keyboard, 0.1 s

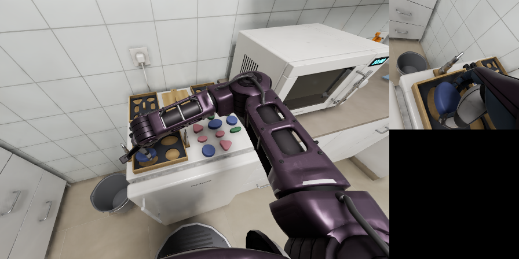R -182 456 266, 9 99 -9, -72 13 68, 48, tips 12 10 105, 20 72 105, 5 68 105, -9 35 47, -18 35 43. Base. Camera 517, 0 77 64, 100 0 0

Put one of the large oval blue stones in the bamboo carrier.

> a1 f5 x15
